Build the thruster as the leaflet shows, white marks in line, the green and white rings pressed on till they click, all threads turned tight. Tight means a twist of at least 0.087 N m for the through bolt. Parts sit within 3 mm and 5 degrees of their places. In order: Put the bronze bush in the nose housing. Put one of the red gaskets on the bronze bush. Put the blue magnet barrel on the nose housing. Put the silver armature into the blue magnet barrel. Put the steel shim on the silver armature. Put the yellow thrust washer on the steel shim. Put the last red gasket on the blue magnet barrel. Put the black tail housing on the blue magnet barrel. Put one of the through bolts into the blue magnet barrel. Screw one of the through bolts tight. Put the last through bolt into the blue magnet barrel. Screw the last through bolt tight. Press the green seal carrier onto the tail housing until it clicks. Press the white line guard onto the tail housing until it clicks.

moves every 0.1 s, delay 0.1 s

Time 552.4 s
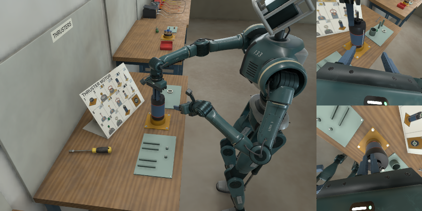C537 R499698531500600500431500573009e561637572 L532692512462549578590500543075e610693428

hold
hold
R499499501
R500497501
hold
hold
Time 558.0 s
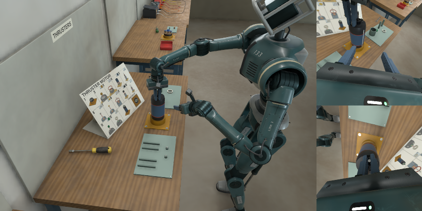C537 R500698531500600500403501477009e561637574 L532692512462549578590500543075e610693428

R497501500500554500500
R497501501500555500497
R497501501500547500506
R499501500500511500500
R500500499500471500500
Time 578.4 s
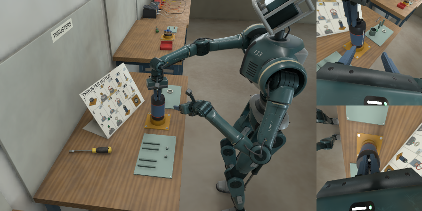C537 R500699531500600501401500486009e561637574 L532692512462549578590500543075e610693428

R497500501500554500497
R497501501500546500506
R498500500500510500500
R500500500500470500500
R502500499500451500500
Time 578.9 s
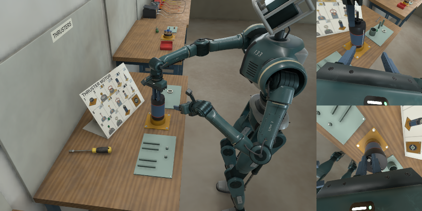C537 R499699532501600500417500555015e561637572 L532692512462549578590500543075e610693428

R503500500500446501500
R502500500499447501500
R502500501500451500500
R501500500500469500500
hold
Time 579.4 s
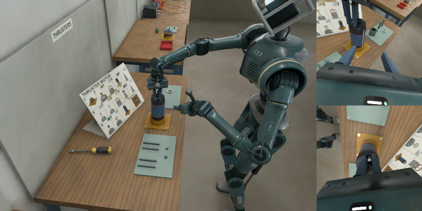C537 R500699532500600500406500466015e561636575 L532692512462549578590500543075e610693428

hold
hold
R500500500500522499492
R499500499500544499500
R498500499500553500500
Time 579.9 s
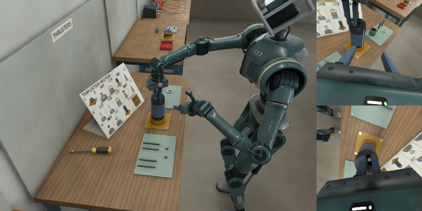C537 R500699532501600500406501467010e561636574 L532692512462549578590500543075e610693428

R498500500501553500500
R497500500501553500500
R497500501500546500506e501503499
R498500500500510501500
R500501500500470500500
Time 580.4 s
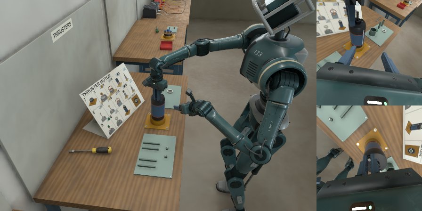C537 R499699532501600500418500557013e561637573 L532692512462549578590500543075e610693428

R502500499500451500500
R502499500500447500500
R502499500499447500500
R502500500499454500492
R500500500500490500500
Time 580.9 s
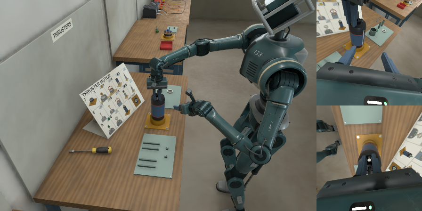C537 R500699531501600500401501484015e561637574 L532692512462549578590500543075e610693428

R499500500500530500500
R498500500500549500500
R497500500500552500500
R497500501501553500497
R497500501501546500506
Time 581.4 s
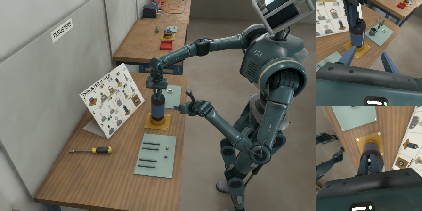C537 R499699531501600500403501525009e561637573 L532692512462549578590500543075e610693428

R498500500500510500500
R501500499500470500500
R503500499500451501500
R502500500500447501500
R502500501499446500500
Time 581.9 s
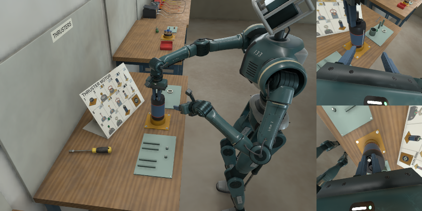C537 R499699531500600501403500523015e561637573 L532692512462549578590500543075e610693428

R502500500500454499492
R500500500500491500500
R499500499500530500500
R498500500500549500500
R498500500500553500500
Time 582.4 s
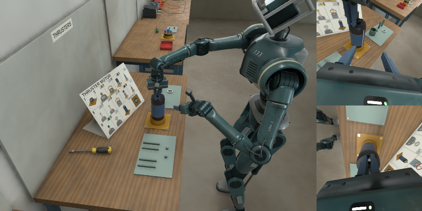C537 R500699531500600500401500486009e561637574 L532692512462549578590500543075e610693428

R497500501500553500497
R497500501500546500506
R498500500500510500500
R500500500500470500500
R502500499500450500500
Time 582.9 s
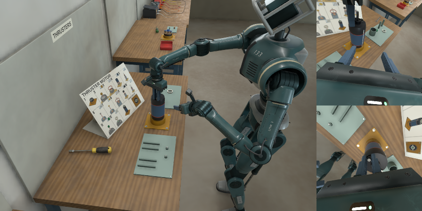C537 R499699532500600500417500555015e561637573 L532692512462549578590500543075e610693428

R502500500500447501500
R502500500500448501500
R502500501500455500492
R501500500500490499500
R499500500500529499500
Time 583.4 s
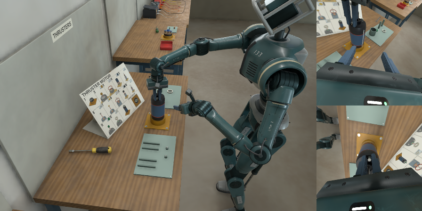C537 R500699532500600501405500468011e561636575 L532692512462549578590500543075e610693428

R498500499500549500500
R498500500500553500500e500505497
R497500500500554500497
R497500500500547500506
R498500500500510501500
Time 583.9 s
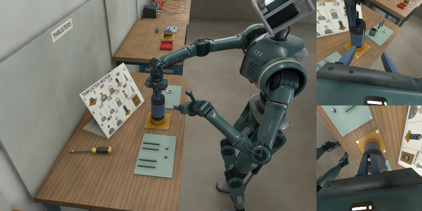C537 R499699532501600500410501543009e561638573 L532692512462549578590500543075e610693428

R500500499500470501500
R502500499500450500500
R502500500500447500500
R502500500500447500500
R501500501500454500492
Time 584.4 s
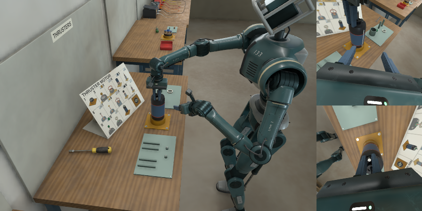C537 R500699531500600501400500503015e561637573 L532692512462549578590500543075e610693428

R500499500500491500500
R499500500500530500500
R498500500500549500500
R498500500500553500500
R497500500500553500497
